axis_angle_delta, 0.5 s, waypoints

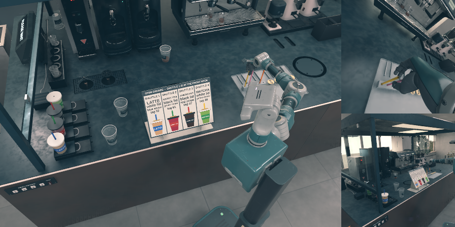R 577 -639 179, 1 1 -100, 80 -61 1, 18, tips 15 31 125, 24 64 126, 7 63 126, -9 40 66, -21 39 59. Base. Camera -240 649 1438, 51 -38 -77, -60 -80 0

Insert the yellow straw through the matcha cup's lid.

position: 0.0 0.0 -0.9; rotation: -0.21 -0.97 -0.09 0.2; gripper: 1.6; thumb: 0.0 0.3 0.0; index: 0.0 -0.4 0.0; middle: 0.0 -0.3 0.0; ring: 0.0 0.0 0.0; little: 0.0 0.0 0.0
base: 0.0 0.0 0.0
